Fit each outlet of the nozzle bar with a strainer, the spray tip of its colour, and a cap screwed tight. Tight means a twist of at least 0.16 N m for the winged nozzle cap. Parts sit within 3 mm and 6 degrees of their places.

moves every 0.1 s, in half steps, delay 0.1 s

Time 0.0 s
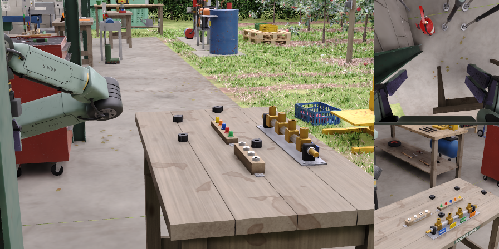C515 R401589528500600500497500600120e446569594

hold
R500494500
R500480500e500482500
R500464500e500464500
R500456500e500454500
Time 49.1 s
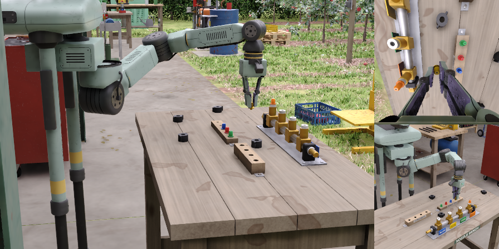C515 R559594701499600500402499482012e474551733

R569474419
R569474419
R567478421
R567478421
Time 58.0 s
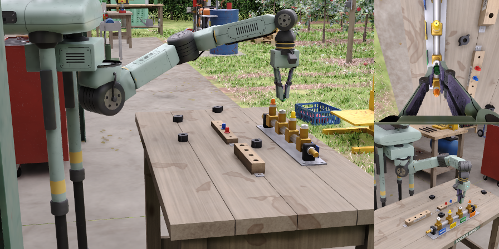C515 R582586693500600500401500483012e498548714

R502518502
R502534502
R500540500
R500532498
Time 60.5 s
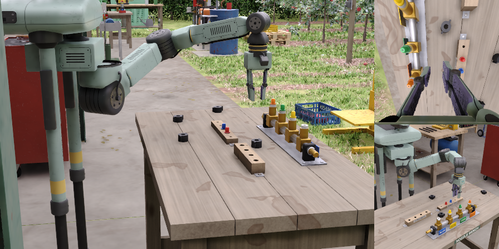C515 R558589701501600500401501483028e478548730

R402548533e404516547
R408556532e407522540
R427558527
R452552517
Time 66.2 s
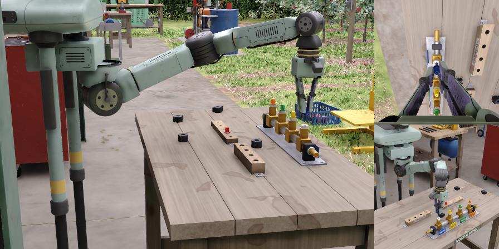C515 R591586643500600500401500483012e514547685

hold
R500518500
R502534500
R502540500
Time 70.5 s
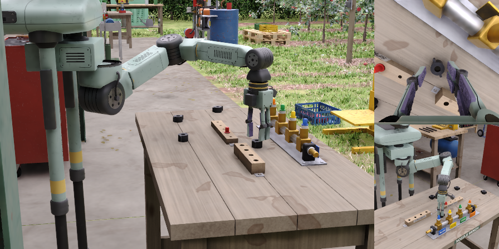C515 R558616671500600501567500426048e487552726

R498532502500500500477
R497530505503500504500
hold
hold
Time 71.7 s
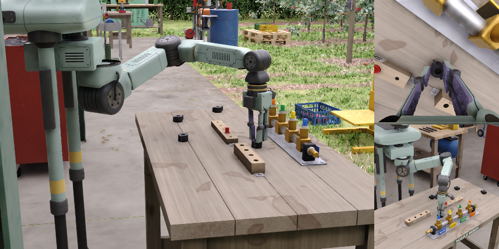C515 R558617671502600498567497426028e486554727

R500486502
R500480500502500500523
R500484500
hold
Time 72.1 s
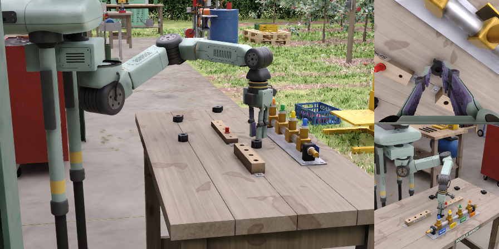C515 R558614672501600500568500426026e486552726

R500500500
hold
hold
hold
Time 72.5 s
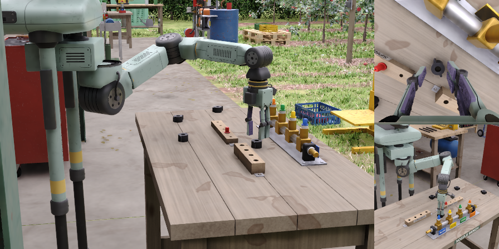C515 R558614672500600500568500426047e486551726

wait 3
R499514496498502502500
R499528492498504502500
R501532494
R499528496
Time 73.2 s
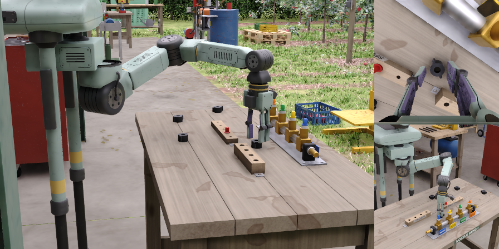C515 R558617671499600500566500425047e487553726

R500518498
R500512500
hold
hold
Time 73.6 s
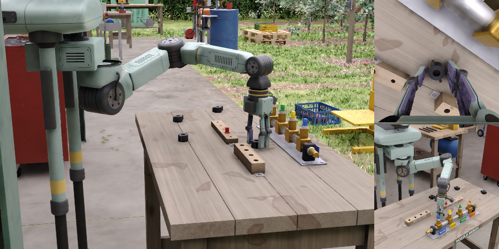C515 R558621670499600500566500425048e487555726

R500500500500500500478
hold
hold
hold
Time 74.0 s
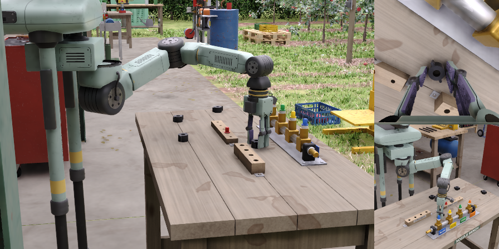C515 R558621670499600500566500425040e488555726

hold
hold
hold
hold
R500482500500494500490
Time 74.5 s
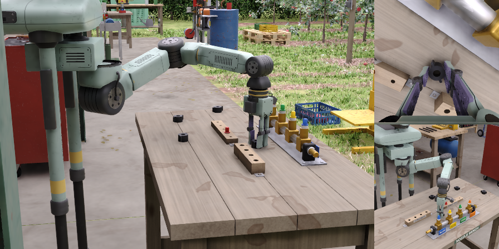C515 R558621670499600500566500425033e488555726

R502458500500486500500
R509430493500462500500e502470486
R520414483500440500500e515478478
R534410471502426500500e531474461
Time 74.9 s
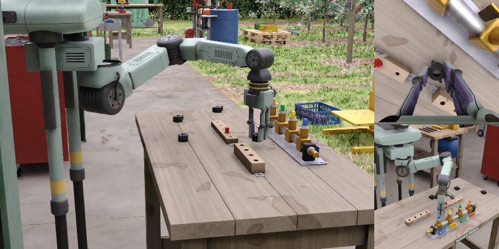C515 R559613670500600499575500434033e487551725

R545418461502424500500
R557424449500420500500e553474434
R565432446500420500500e560486424
R572446441500420500500
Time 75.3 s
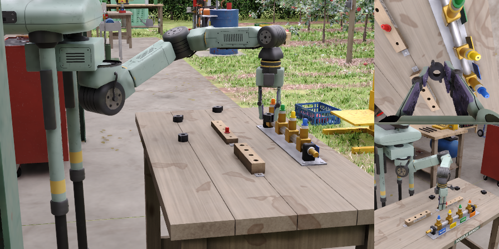C515 R568595662500600500599500484033e495545715

R573456437502420500500
R573472435502424498500
R570488439502430498500
R552510458500446498500
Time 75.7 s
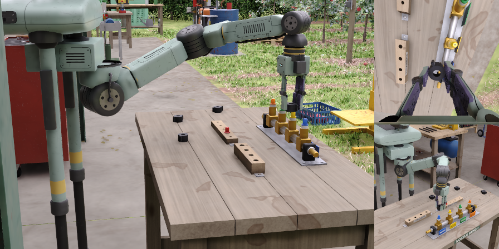C515 R583585649499600500592501540033e508542694

R531524477500464498500
R513520492500482498500
hold
hold
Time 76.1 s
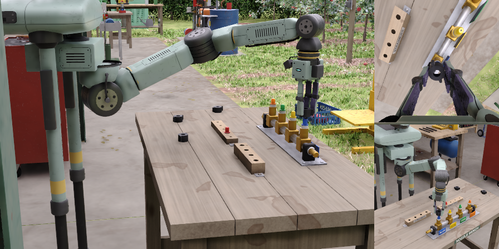C515 R591588643499600500576501565033e513544685

hold
R500518502500498500500
R500536502
R500538500
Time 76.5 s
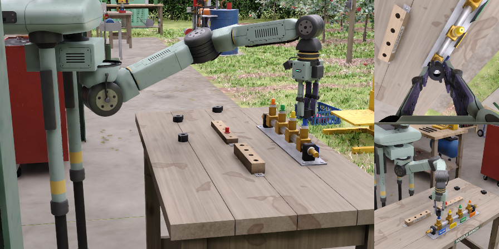C515 R591589643500600500576500566033e513545685

R500530500
R500526500
R500524500
R500516500500500498500
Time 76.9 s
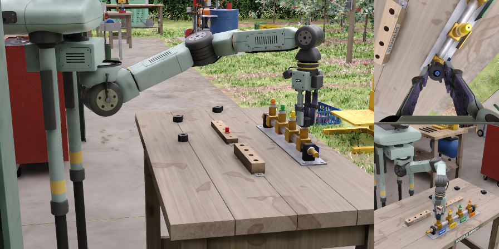C515 R591596643500600500575500566033e513547687

hold
hold
R502502500502544500500
R502502500502590500500
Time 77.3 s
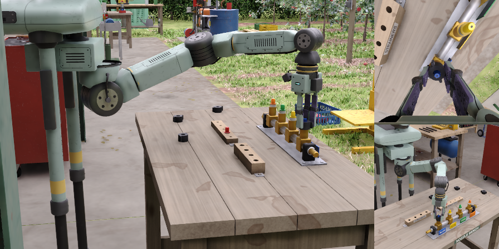C515 R591597643500600500575500566033e513548688

R502502500500612500500
R502502500500612500500
R502502500500612500500
R502502500500610500500
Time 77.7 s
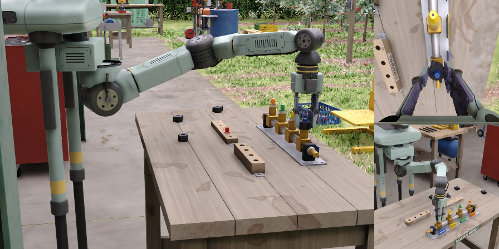C515 R590598643500600500600500500033e514550689

R502502500500614500500
R502502500500612500500
R502502500500614500500
R502502500500614500500
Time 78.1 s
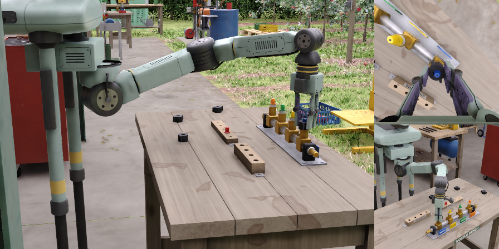C515 R591598643500600500570500428033e514552689

R502502500500614500500
R502502500500614500500
R502502500500614500500
R502502500500614500500
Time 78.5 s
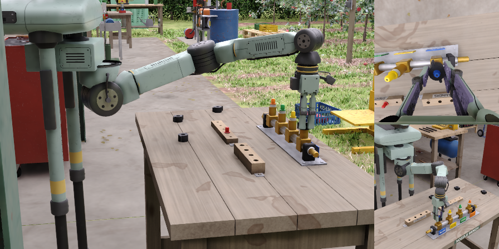C515 R591598643500600500496500400033e515554689

R502502500500612500500
R502502500500612500500
R502502500500612500500
R502502500500610500500
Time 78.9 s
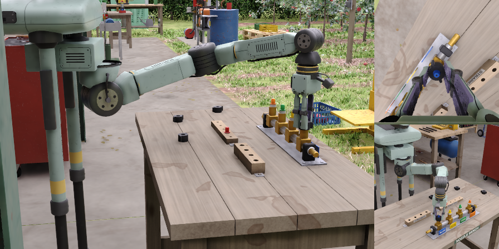C515 R591598643500600500424500435033e515556689

R502502500500614500500
R502502500500614500500
R502502500500612500500
R502502500500612500500
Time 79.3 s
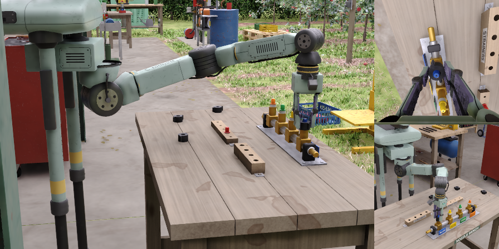C515 R591598643500600500400500510033e516558689

R502502500500612498500
R502502500500610498500
R502502500500612500500
R502502500500612500500
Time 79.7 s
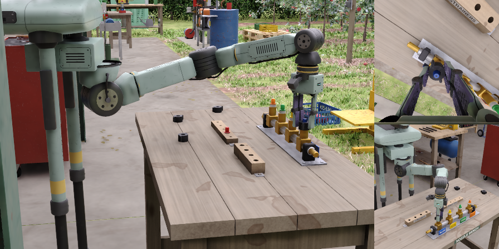C515 R591598643500600500439500579033e516559689

R502502500500610500500
R502502500500606500500
R502502500500576498500
R502502500500546498510
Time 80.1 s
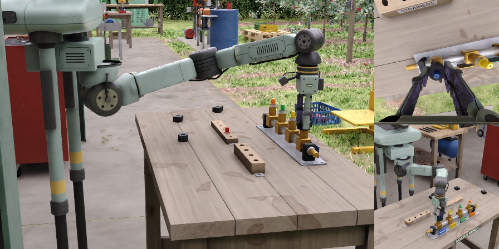C515 R591598643500600500513500599033e517560689

R502502500500520500500
hold
hold
R498500500500492500517
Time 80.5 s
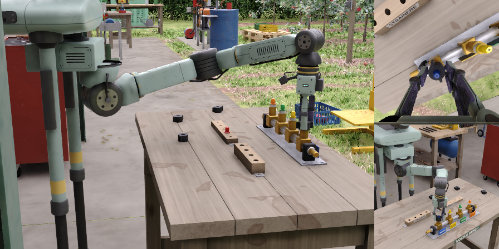C515 R591598643500600500534500594043e517560689

R500500500500456500500
R500500500500416500500
R500498500500396498500
R500498500500392498500
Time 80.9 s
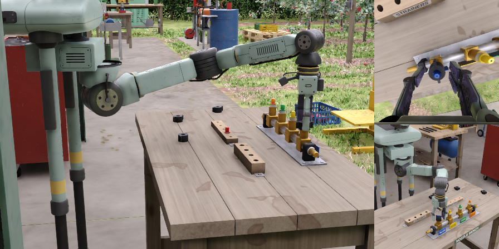C515 R591598643500600500504500600060e517560689

R500500502500394500500
R502500500500394500500e502502498
R502500500500390500500
R500500500498392500500
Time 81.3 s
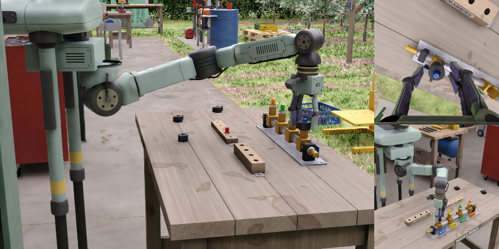C515 R591598643500600500433500574060e516559689

R500500502500394500500
R500500500500392500500
R500500498500392500500
R498500500500392500500
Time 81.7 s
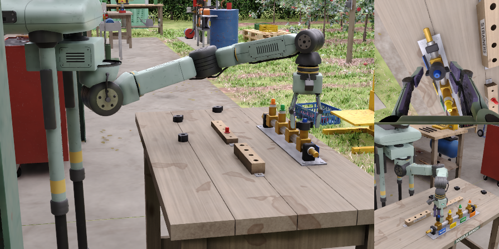C515 R591598643500600500400500505060e516558689

R498500502500394500500
R500500502500392500500
R500500500500392500500
R500500500500392500500
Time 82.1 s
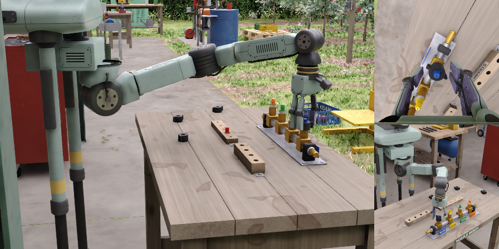C515 R591598644500600500426500433060e516557689

R500500500500394498500
R500500500500392498484
R498500500500394500500
R498500500500400500500
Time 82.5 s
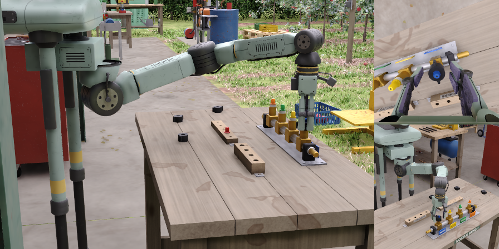C515 R591598643501600500496500400060e515555690

R500500500500436500500
R500500500500476500500
hold
R500500500500500500482
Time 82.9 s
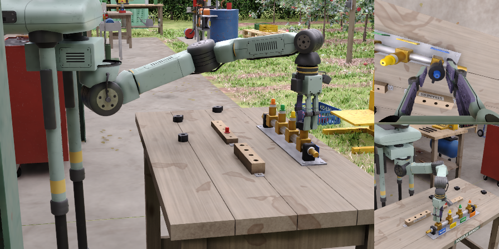C515 R591598643500600500542500409044e515553690

hold
hold
hold
hold
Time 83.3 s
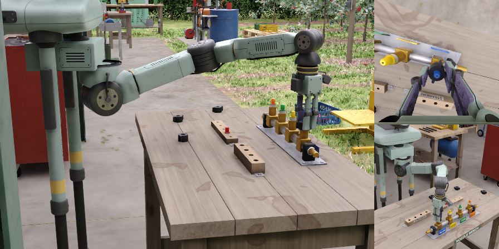C515 R591598643500600500542500409034e515554690

hold
hold
R500500500500500500490
hold
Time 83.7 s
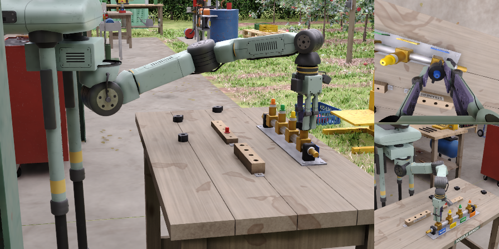C515 R591598643500600500542500409033e515554690

hold
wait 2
R500500500500544500500
R500500500500586500500
R500500500500606500500
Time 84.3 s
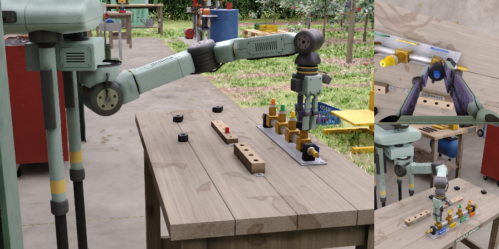C515 R591598643500600500532500405033e515554690

R500500500500606500500
R500500500500604500500
R502500500500606500500
R502500500500608500500
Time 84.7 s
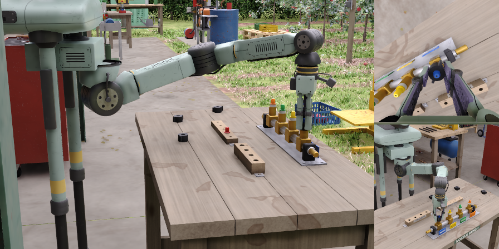C515 R591598643500600500458500409033e515556690

R502500500500606500500
R502500500500604500500
R502500500500604500500
R502500500500604500500
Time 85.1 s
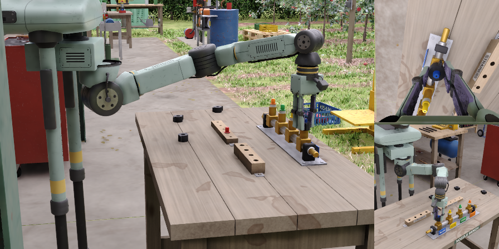C515 R591598643500600500406500465033e516557690

R502500500500606500500
R502500500502606500500
R502500500500606500500
R502500500500608500500
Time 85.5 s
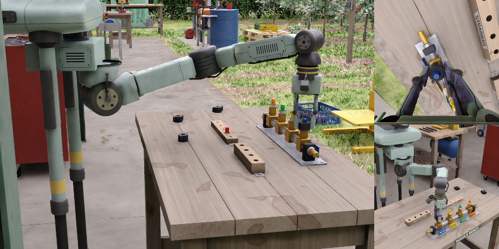C515 R591598643500600500408500539033e516558690

R502500500500606500500
R502500500500604500500
R502500500500606498500
R502500500500608498500
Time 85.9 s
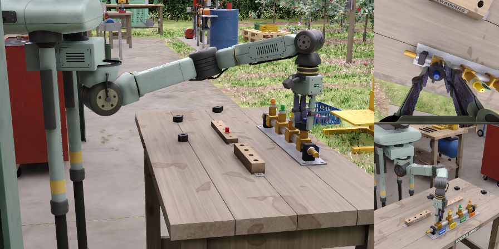C515 R591598643500600500461500592033e516559690

R502500500500600500500
R502500500500574500500
R502500500500544498510
R502500500500520498500
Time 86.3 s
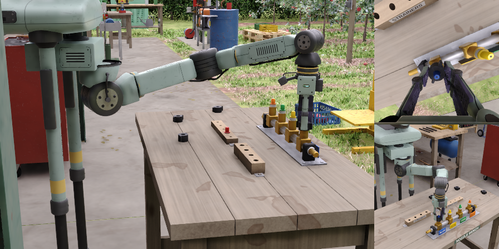C515 R590599643500600500528500596033e517560690

hold
hold
R500500500500492500517
R500500500500456500500
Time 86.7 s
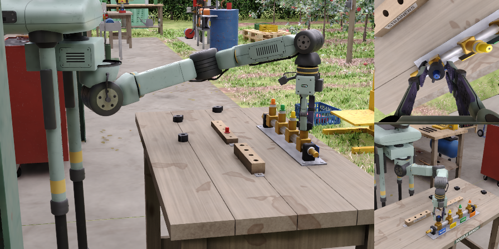C515 R591599643500600500537500593043e516560690

R500500500500416500500
R500498500500396500500
R500498500500392500500e502502498
R500500500500392500500
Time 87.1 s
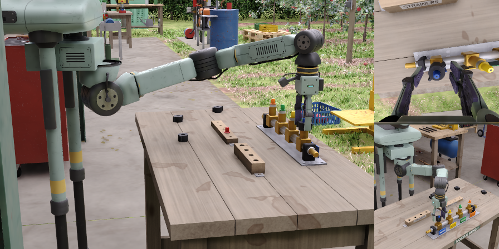C515 R591598643500600500487500599060e516559690

R500502500498390500500
R500500500500390500500
R500500500500390500500
R502500500500392500500
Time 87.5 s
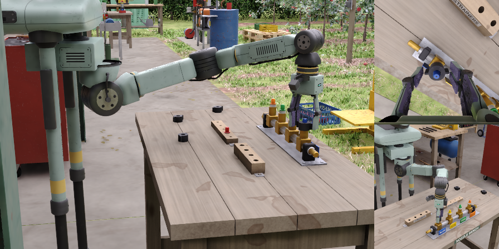C515 R591598643500600500420500561060e516559690

R500500502500390500500
R500500500500390500500
R500500500500390498500
R500500500500390498500
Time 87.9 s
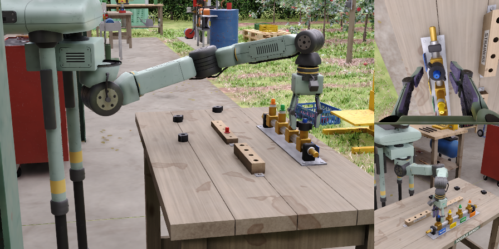C515 R591598643500600500401500486060e516558689

R498500502500392500500
R500500500498394500500
R500500500498392500500
R500500500500390500500
